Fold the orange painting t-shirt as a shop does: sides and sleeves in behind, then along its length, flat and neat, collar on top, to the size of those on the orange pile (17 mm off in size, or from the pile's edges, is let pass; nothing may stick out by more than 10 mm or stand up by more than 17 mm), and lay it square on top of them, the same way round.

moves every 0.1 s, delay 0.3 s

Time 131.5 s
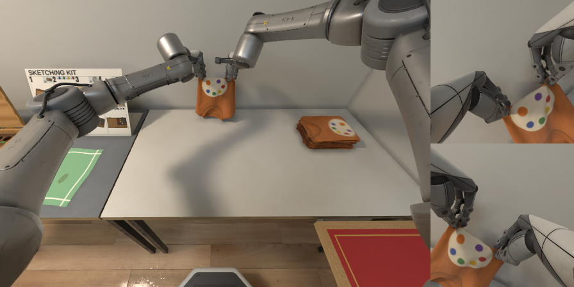C546 R515581434489593534503466594000t517541635i527554636m506559636r489551631e575513331 L484582439520593530480534408000t517459635i526445636m506442635r489448631e412557332 E500546

R497504479t502520493 L497505479t502482493
R497505479t502520493e499495498 L498506480t502482493
R497506480t502520493 L498506481t502482494
R498507481500501500500t502520493 L498507481500501500500t502482494
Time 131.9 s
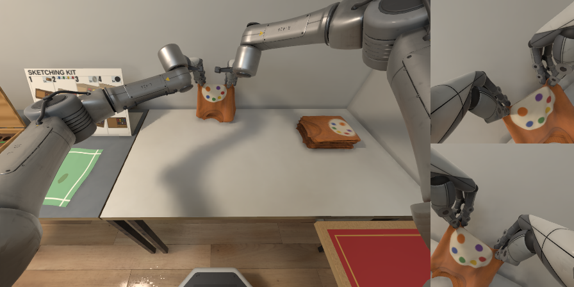C546 R515586429489593534503466594000t517541635i527554636m506559636r489551631e576512330 L484586434519593531480535408000t517459634i526445636m506442635r489448631e408560330 E500546

R498508481t502520493 L498507481t502482494
R498509481t502520493 L498509482500500500500t502482493
R498510482500500499500t502520493 L498510483t502482493
R498512482t502520493 L498512483t502482493
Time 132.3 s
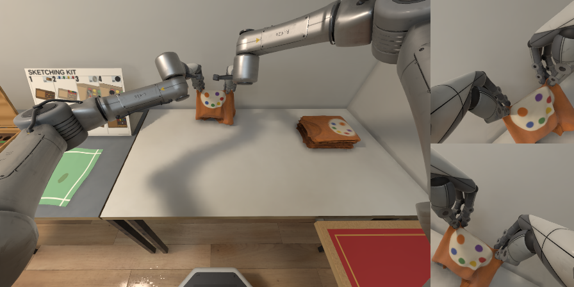C545 R514589420489593535503465594000t517541635i527554636m506559636r489551631e577509329 L483590425520593532480535409000t517459635i526445636m506442635r489448631e401565326 E500546

R498513483t502520493 L498512483500500500500t502482493
R498513484500500500500t502520493 L499512484t502482494e493508494
R499513483t502520493 L499513484t502482494
R499513483t502520493 L498512484t502482494
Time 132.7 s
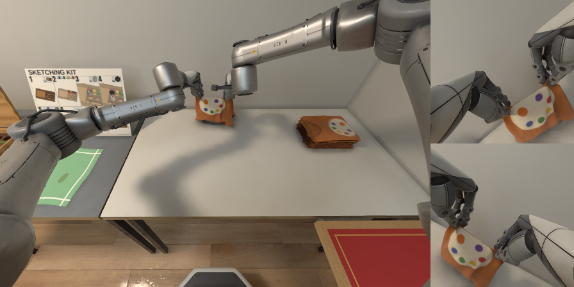C545 R512594413489593535503465594000t517541635i527554636m506559636r489551631e578510329 L482595418520593532480536409000t517459634i526445636m506442635r489448631e397570323 E500546

R498512484t502520493 L498512484t502482493
R498512485t502520493 L499513485501500500500t502482493
R498513485501500500500t502520493 L499514485t502482493
R498514484t502520493 L499513484t502482494
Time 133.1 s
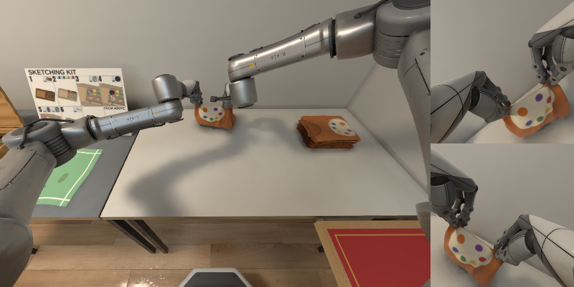C545 R512600407489593536503465593000t517541635i527554636m506559636r489551631e579512330 L481600411520593532480536409000t517459635i526445636m506442635r489448631e393574319 E500546

R499513483t502520493 L498512484t502482494
R499511483t502520493 L498512484t502482494
R498511484t502520493 L499512484t502482493
R498512483500500499500t502520493 L498512483t502482493e494508492
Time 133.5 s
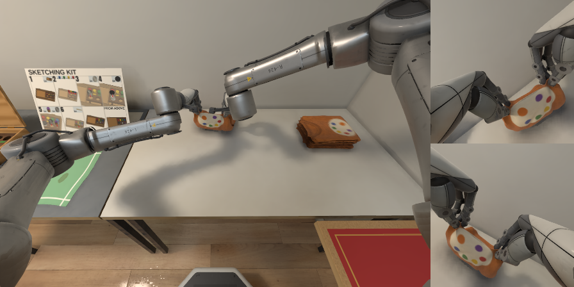C545 R511605401489593536503464593000t517541635i527554636m506559636r489551631e579514330 L480606406520592533480537409000t517459634i526445636m506442635r489448631e391578317 E500546

R498512483t502520493 L498511483501500500500t502482493e494507492
R498511483501500500500t502520493 L498511483t502482493e494509491
R498510483t502520493 L499510483t502482494e495510491
R499511482t502520493 L499511483t502482494
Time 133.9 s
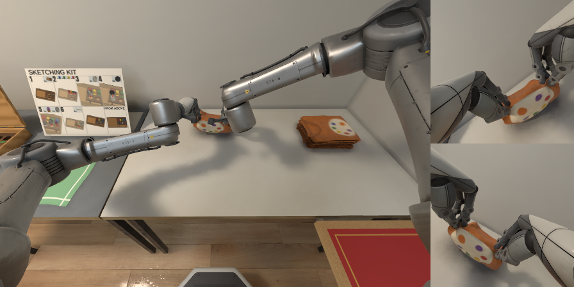C545 R510611393490593537503464593000t517541635i527554636m506559636r489551631e578518332 L479612398520592534480537409000t517459634i526445636m506442635r489448631e387583312 E500546

R498511482t502520493 L499510483t502482494
R498510482t502520493 L498510483t502482493
R498510483t502520493 L498510482t502482493
R498510482t502520493e493508503 L498510482t502482493
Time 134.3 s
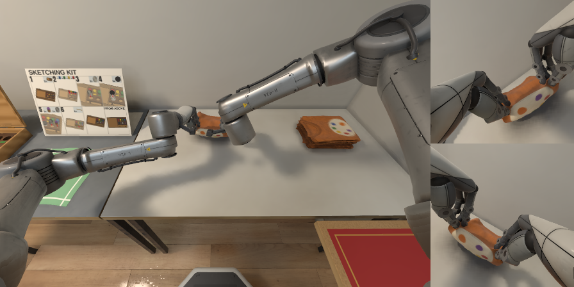C545 R509617386489592537503463593000t517541635i527554636m506559636r489551631e578522333 L478617391520592534480538410000t517459635i526445636m506442635r489448631e385588307 E500546

R498510482t502520493e492507503 L498510482501500500500t502482493
R498509482501500500500t502520493 L498510483t502482494
R499509482t502520493 L499510482t502482494
R499508484t502520493 L499509484t502482494
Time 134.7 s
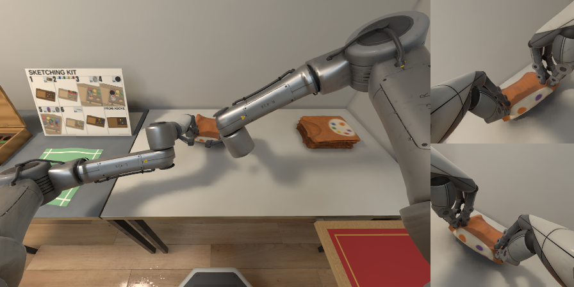C545 R508621379489592537503463593000t517541635i527554636m506559636r489551631e575525334 L477622383520592534480538410000t517459634i526445636m506442635r489448631e383592302 E500546

R498507486t502520493 L499506486t502482493
R499506488t502520493 L499505488t502482493
R499505490t502520493 L499504491t502482493e497501496
R500503493t502520493 L500503493t502482493e498500498
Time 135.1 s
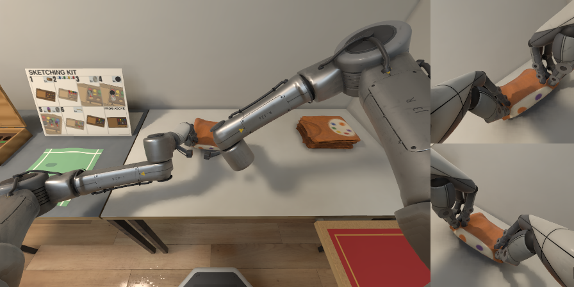C545 R507625372489592538503462592000t517541635i527554636m506559636r489551631e573529335 L476626377520592535481539410000t517459635i526445636m506442635r489448631e381596298 E500546

R500501495t502520493 L500502495t502482494
Rt502520493 Lt502482494
Rt502520493 Lt502482494
R501500499t502520493 L501499499t502482493
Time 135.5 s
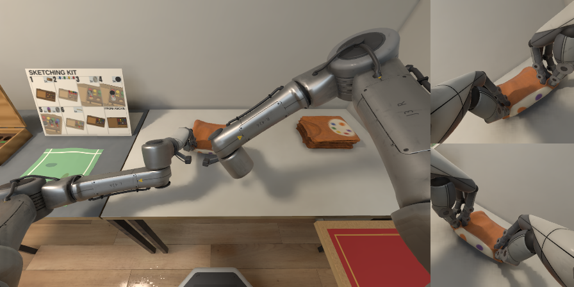C545 R506627368489592538503462592000t517541635i527554636m506559636r489551631e572531336 L476628373520592535480539410000t517459634i526445636m506442635r489448631e380597296 E500546

Rt502520493 Lt502482493
Rt502520493 Lt502482493
Rt502520493 Lt502482493
Rt502520493 Lt502482494
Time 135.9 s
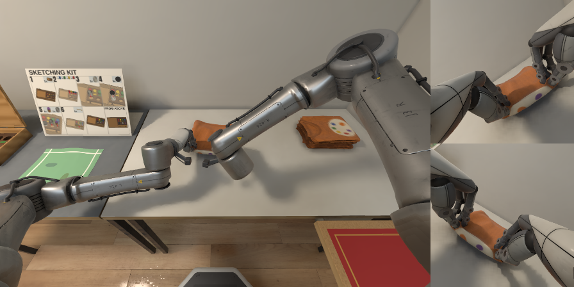C545 R506628368489592538503462592000t517541635i527554636m506559636r489551631e572531336 L476629373520592535480539410000t517459635i526445636m506442635r489448631e380597296 E500546

R501499500t502520493 Lt502482494
Rt502520493 Lt502482494
Rt502520493 Lt502482493
Rt502520493 Lt502482493
Rt502520493 Lt502482493
Rt502520493 Lt502482493
Rt502519493i496489496m500494497 Lt502483494m500505498
R501499498t501511496i497497499m500500499r500506501 L501499498t501491496i498505498m500500499r499494501
R500499497t499497498i498510500m500509499r500512500 L500499497t499504499i499488501m501490500r499484501
R500500497501500500500t498488499i499513499m500514500r500524502 L500500496t498512500i499487499m500485500r500481500
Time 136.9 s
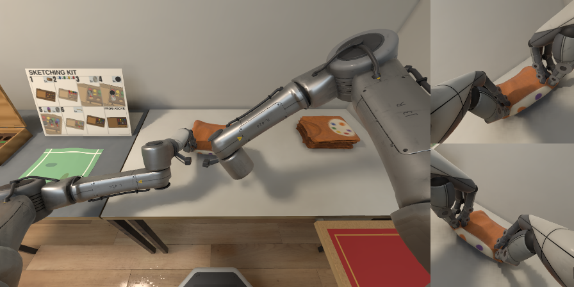C545 R506628368489592538503462592000t517541635i527555636m507559636r489551631e572531336 L476629373520592535480539410000t517459634i526445636m506442636r489448631e380597296 E500546

R500500496t498485500i500520500m500513500r500517500 L500500496t498514500i499480500m500486500r501487500
R500500496i500513500r500510499 Li499488499m500493500r500492500
R500500497t499496500i500506500m500502500 L500499497t499503500i499495500r500496500
R501500497 L500500496
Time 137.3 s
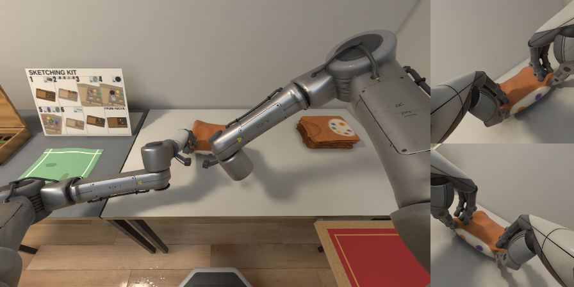C545 R506628368489592539503461592017t516534634i525565635m507570635r489570633e572531336 L476629372520592535480539410018t516466634i525435636m506430635r488431632e380597295 E500546

R501499496t500501500i500499500 L501499496i500501500
R501497496 L501497497
R501494497499500500500 L500494496
R502490495498500500500 L499490495499500500500
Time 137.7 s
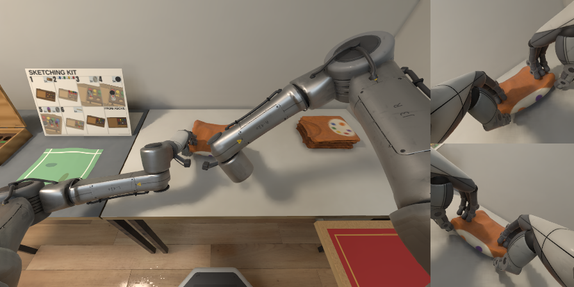C545 R506628366489592539503461592031t515527634i525574635m507574635r489575631e572532336 L475629371520592535481539410030t515472634i524426636m507426635r489426632e379598295 E500546

R502487493498500501500 L498487494498500500500
R503484494497501501500 L496483495497500500500
R506481497497501501500 L493480498496500500500e491479507
R514478502496501501500 L484477504495499500500e486471506
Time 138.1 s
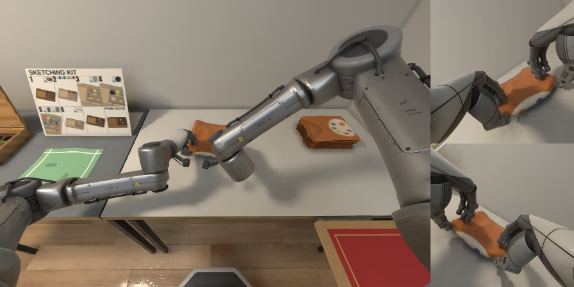C545 R507624364489592537503463593030t515528634i525574636m507574635r489575631e573528335 L475625369520592534481537409030t515472634i525427635m507426635r489426632e378596295 E500546

R523478506495501501500 L478476510495499500500e484467503
R528483509495501502500 L479480516495499500500
R530489511495501502500 L483487521494499500500
R527494514494501502500 L490493524494499500500
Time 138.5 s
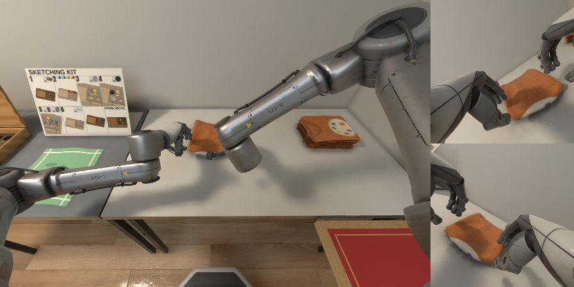C545 R512616365488594531505469595030t515528634i525574636m507574635r489575631e582519331 L468616370520594527482531407030t515472634i525427635m507426635r489426632e372584297 E500546

R524497517494502502500 L495496526495499500500
R521499520495502502500 L496498528495499500500
R520499523495501502500 L496499529494499500500
R518498527494501502500 L496499531494499500500
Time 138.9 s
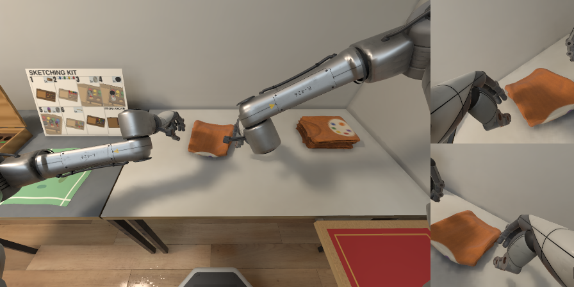C545 R524613371486596523508478597030t515528634i525574636m507574635r489575631e594514326 L463613381520596519483523404030t515472634i525427635m507426635r489426632e372576300 E500546

R517498530495501502500e503496497 L496498533495499500500e514487519
R516499534495501502500 L495498535495499500500
R514500536495501502500 L495499537495499500500
R512500537495502502500 L495500537496499500500
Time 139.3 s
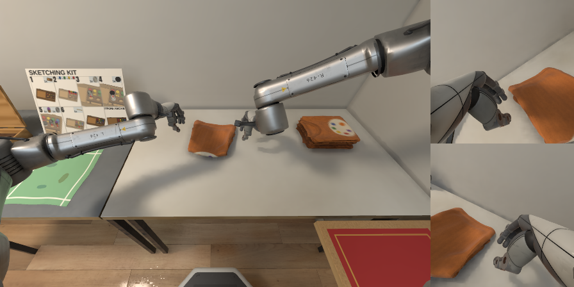C545 R531613383484597516510486598030t515528634i525574636m507574635r489575631e599512323 L461613394520597510484513402030t515472634i525427635m507426635r489426632e377571308 E500546

R510499537496502502500 L495500536496499500500
R507499534497501502500 L495500533496499500500
R506500529497501501500 L496499528497499500500
R504500524498501501500 L497499523498499501500
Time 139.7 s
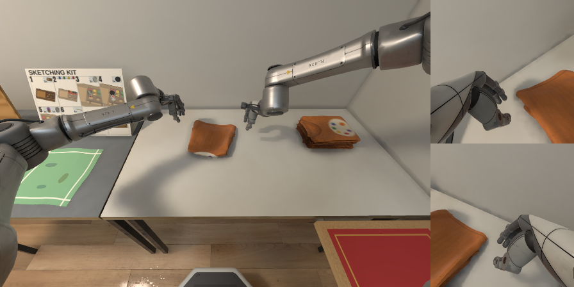C545 R536614397482598508512494599030t515528634i525574636m507574635r489575631e597513323 L459614409521598503485506401030t515472634i525427635m507426635r489426632e383567314 E500546

R502499518499500501500 L498500517
R502499511499500501500 L499500511500500500500
R501500506 L499500506500500500500
hold
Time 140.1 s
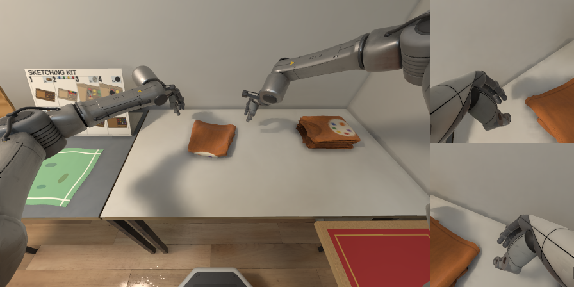C545 R538614409481598504514499599030t515528634i525574636m507574635r489575631e594518326 L457614420521598498486501401030t515472634i525427635m507426635r489426632e392564321 E500546

R500499499
hold
hold
hold
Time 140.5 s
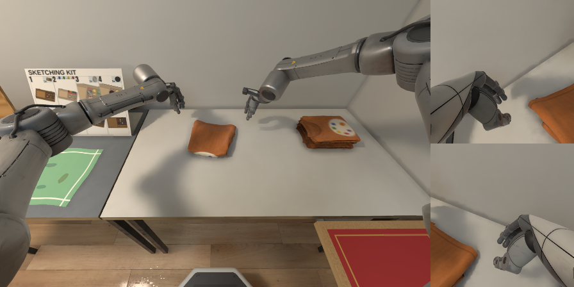C545 R538614412480598503514500599030t515528634i525574636m507574635r489575631e594521327 L457614423521598497486500401030t515472634i525427635m507426635r489426632e395564323 E500546

hold
R499499498
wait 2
L501498499r500501500
L502499499t500499500r500502500
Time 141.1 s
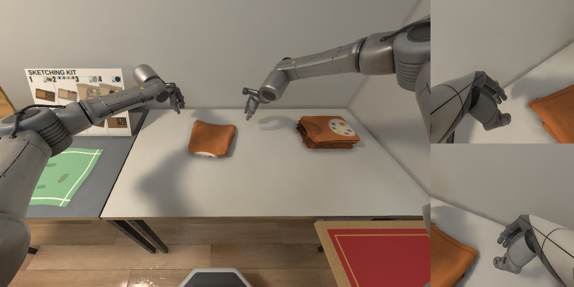C545 R538614412480598503514500599030t515528634i525574636m507574635r489575631e594521327 L457614423521598497486500401030t515472634i525427635m507426635r489426632e395564323 E500546

L505500498500500501500t500495499i500503499m500502499
L509501497500500502500t500499500i500501500m500502500e508498505
L513501497501500503500t500498500i500501500m500501500
L516502496501500504500t500493498i500504499m500502499
L518505495501500505500t499500500i501500500m500501500
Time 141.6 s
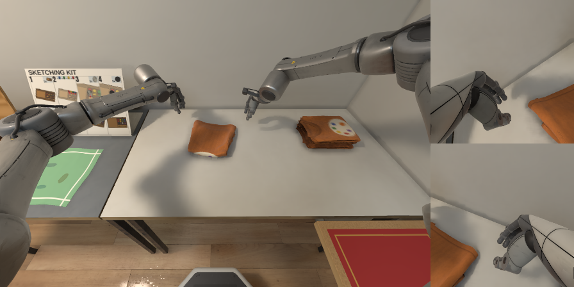C545 R538614412480598503514500599030t515528634i525574636m507574635r489575631e594521327 L458615423520598497486500401026t515470634i525428635m507427635r489428632e396564324 E500546

L518507496501499505500t500495499i500503500m500502500
L518508496501499505500t499504501i500499501m500500501
L516509496501500506500t500499500i500501500
L515511496501500506500t499504501i500498500
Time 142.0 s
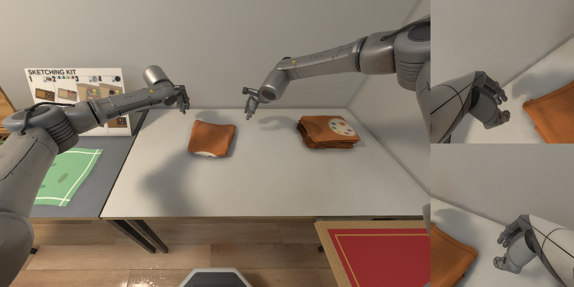C545 R538614412480598503514500599030t515528634i525574636m507574635r489575631e594520327 L465616422513599499486501401022t516467633i525430635m507429635r489428632e400564326 E500546

L512513496501500506500i500499500
L511514496501500505500
L508514497501500503500
L506515497501500502500
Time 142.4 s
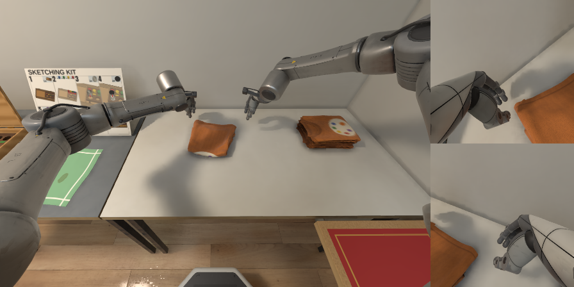C545 R538614412480598503514500599030t515528634i525574636m507574635r489575631e594520327 L471621421505600500487500401023t515468634i525429635m507429635r489428632e406567328 E500546

L503513498
L502511498
L501507498
L500504499
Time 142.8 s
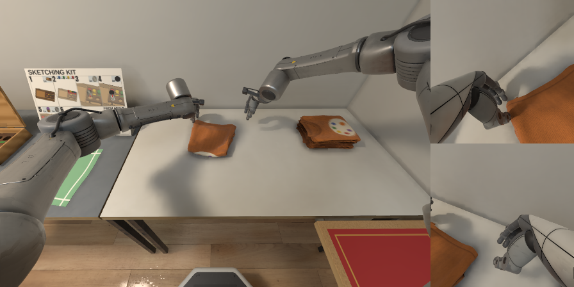C545 R538614412480598503514500599030t515528634i525574636m507574635r489575631e594520327 L474628420500600501487501401025t515470634i525429635m507429635r489428632e410571328 E500546

hold
hold
hold
hold
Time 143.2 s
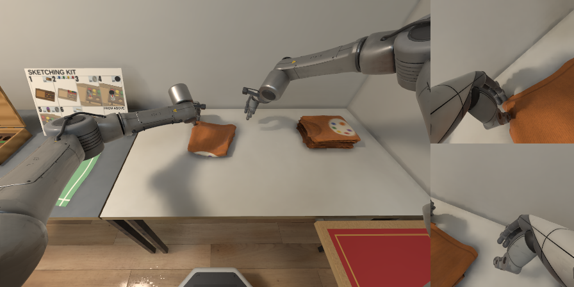C545 R538614412480598503514500599030t515528634i525574636m507574635r489575631e594520327 L475631420500600501487501401025t515470634i525429635m507429635r489428632e410572328 E500546

hold
L499499499
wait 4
L500500499
L500502499
L500502498
L500502498
hold
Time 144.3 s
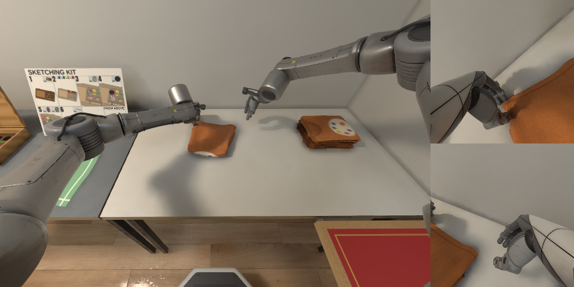C545 R538614412480598503514500599030t515528634i525574636m507574635r489575631e594520327 L474632420500600501487501401025t515470634i525429635m507429635r489428632e410573328 E500546

L499501499
L499501499
L500501499
L500502499
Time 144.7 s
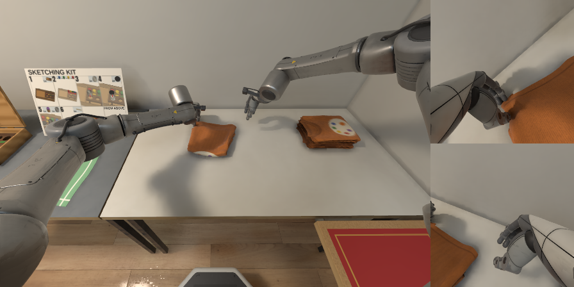C545 R538614412480598503514500599030t515528634i525574636m507574635r489575631e594520327 L474633420500600501487501401025t515470634i525429635m507429635r489428632e410573328 E500546

hold
hold
Li500499501
L500502498i500498501
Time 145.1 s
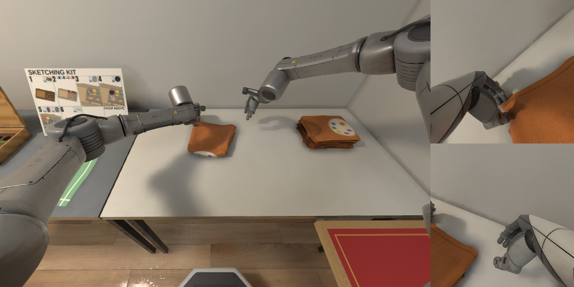C545 R538614412480598503514500599030t515528634i525574636m507574635r489575631e594521327 L474633420500600501487501401024t515470634i525430635m507429635r489428632e411574328 E500546

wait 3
Lt501497500i500503500m500504500r500504500
Lt501495500i500505500m500505500r500506500
Li500505500m500505500r500506500
Lt501496500i500505500m500505500r500506500
Lt501496500i500505500m500505500r500506500
Lt501496500i500505500m500506500r500506500
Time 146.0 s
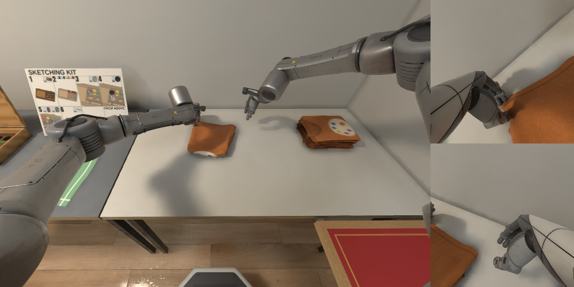C545 R538614412480598503514500599030t515528634i525574636m507574635r489575631e594521327 L474633420501600502487502401018t516467634i525433635m507433636r489432632e410574328 E500546

Lt501496500i500505500m500506500r500506500
L499503499t501495500i500505500m500506500r500506500
Lt501495500i500506500m500506500r500506500
Lt501494500i500506500m500506500r500506499
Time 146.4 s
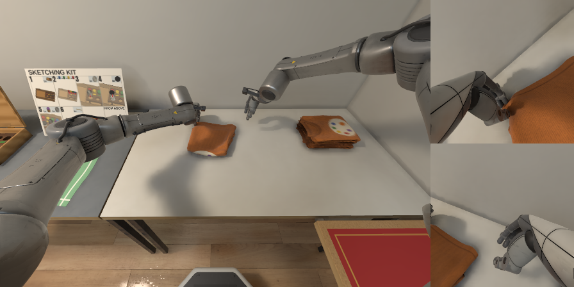C545 R538614412480598503514500599030t515528634i525574636m507574635r489575631e594521327 L474633420501600502487502401009t516463634i525438636m507438636r489439632e410574328 E500546

L500503498t501493499i500501499m500506499
Lt501492499
L500503498t501491498i499505499r500501500
L499502498t502486495i498510498m499505497
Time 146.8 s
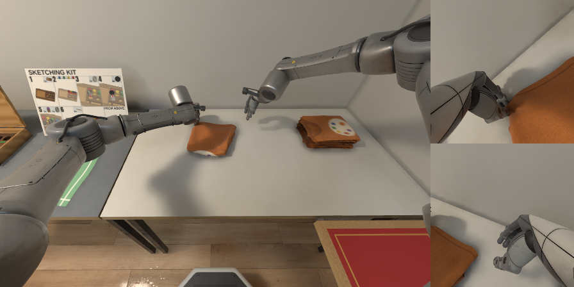C545 R538614412480598503514500599030t515528634i525574636m507574635r489575631e594521328 L474633421501600502487502401001t517461636i525444636m507445637r489447631e411574328 E500546

Lt502480493i497513496m499507496
Lt502480492i497513495m499507496
L500502498t502480493
Lt502480493
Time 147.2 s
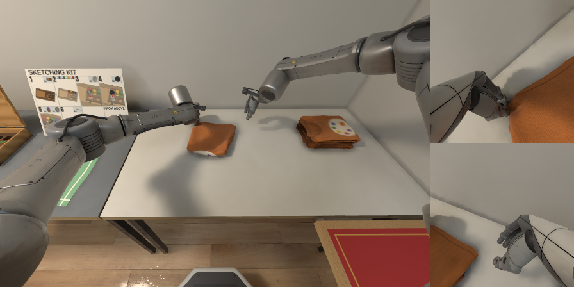C545 R538614412480598503514500599030t515528634i525574636m507574635r489575631e594521328 L474633420500600501487502401000t517459635i525444636m506448635r489449631e410574328 E500546

Lt502480493
Lt502480493
Lt502480493
Lt502480493
Lt502480493
Lt502480493
Lt502480493
Lt502480493
Lt502480493
Lt502480493
Lt502480493
Lt502480493
Lt502480493
Lt502480493
Lt502480493
Lt502480493
L500499499t502480493
Lt502480493
L500498498t502480493
L499494497t502480493
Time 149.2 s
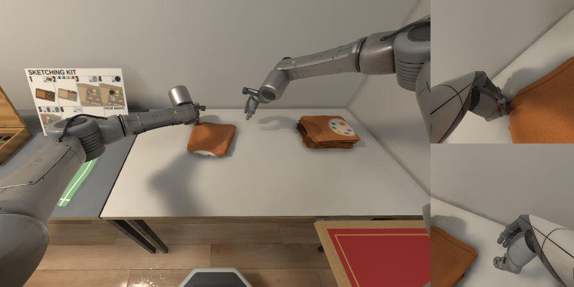C545 R538614412480598503514500599030t515528634i525574636m507574635r489575631e594521327 L474633420500600501487501401000t517458635i525444636m506451633r489449631e411573328 E500546

L498489497t502481493
L498485496t502481493
L497484494t502481493
L497484493t502481493
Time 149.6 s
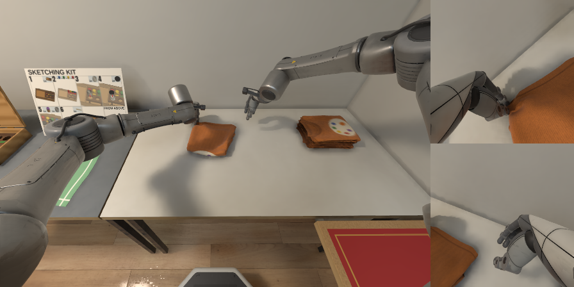C545 R538614412480598503514500599030t515528634i525574636m507574635r489575631e594520327 L474630420500600501487501401000t517458635i525444636m506451633r489449631e409572328 E500546

L496484492t502481493
L494483490t502481493
L494484489t502481493
L494486490t502481493
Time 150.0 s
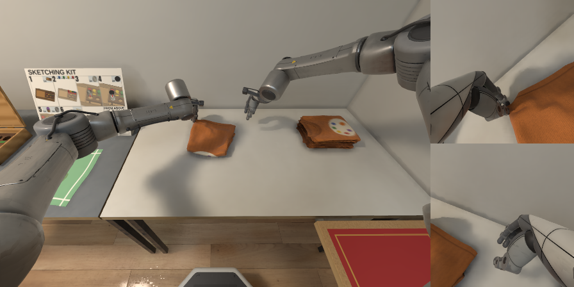C545 R538614412480598503514500599030t515528634i525574636m507574635r489575631e594520327 L473625417500600501487501401000t517458635i525444636m506451633r489449631e407570327 E500546

L496490491t502481493
L497493494t502481493
L498496496t502481493
Lt502481493
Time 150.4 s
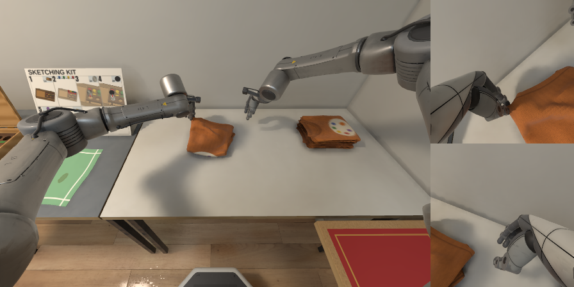C545 R538614412480598503514500599030t515528634i525574636m507574635r489575631e594520327 L471619414500600502487502401000t517458635i525444636m506451633r489449631e402567326 E500546

Lt502481493
Lt502481493
Lt502481493
R499498500 L500498498t502481493
R498497501 L500497496t502481493
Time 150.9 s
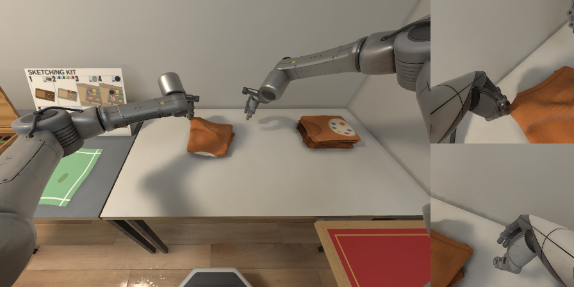C545 R538614412480598503514500599030t515528634i525574636m507574635r489575631e594520327 L470618412500600501487501401000t517458635i525444636m506451633r489449631e400566325 E500546

R496496504 L500494493t502481493
R493494509 L499491489t502481493e495493499
R491491512 L499488486t502481493
R491490514 L499487484499500500500t502481493
R491490515 L499486483t502481493
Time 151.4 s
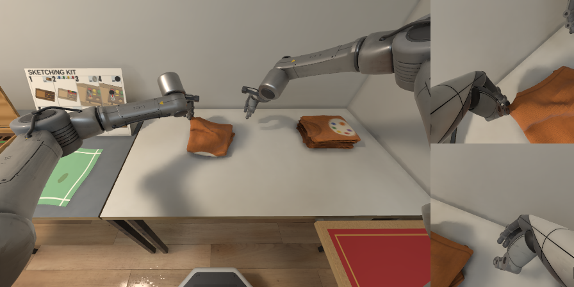C545 R537613414480598503514500599030t515528634i525574636m507574635r489575631e592521328 L470616410500600501487501401000t517458635i525444636m506451633r489449631e398565325 E500546

R490491515 L499486483t502481493
R491490514 L499486484t502481493
R491491513 L499487485t502481493
R493492510 L500490487499501500500t502481493
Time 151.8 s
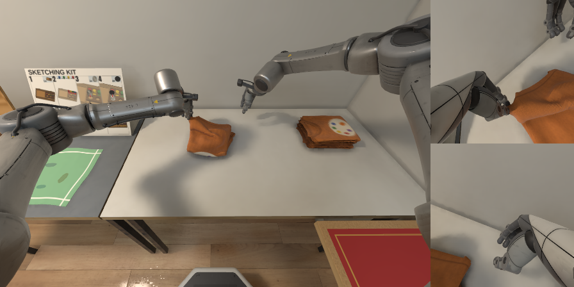C545 R533609421480598503513500599030t515528634i525574636m507574635r489575631e588525331 L470610404500600501487501401000t517458635i525444636m506451633r489449631e394562323 E500546

R496495506 L500493491t502481493
R498497503 L500496495t502481493
Lt502481493
Lt502481493
